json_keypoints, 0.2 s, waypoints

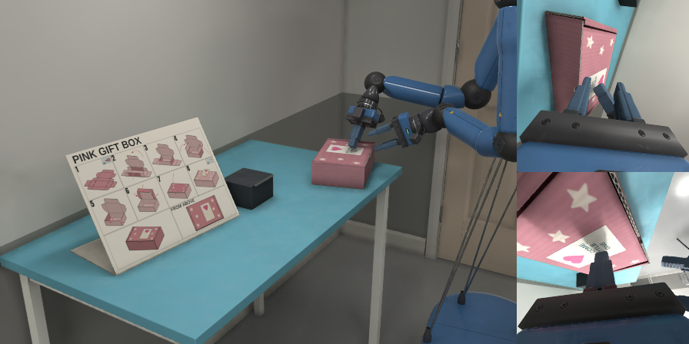R 531 2 100, 15 57 -81, -97 25 0, 0. L 446 44 134, 90 12 -42, 42 5 91, 40. Base. Camera 16 1783 697, 41 -84 -35, -90 -43 -2
{"right": {"points": [513.3, -65.6, 197.1, 540.8, -0.1, 99.8, 521.4, 5.0, 99.8]}, "left": {"points": [338.5, 29.8, 184.8, 459.0, 45.2, 161.4, 433.8, 42.0, 106.8]}, "base": [0.0, 0.0, 0.000]}

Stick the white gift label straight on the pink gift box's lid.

{"right": {"points": [501.9, -66.8, 187.8, 529.4, -1.3, 90.6, 509.7, 3.9, 90.6]}, "left": {"points": [338.0, 29.6, 185.0, 458.6, 45.1, 161.7, 433.3, 42.0, 107.1]}}
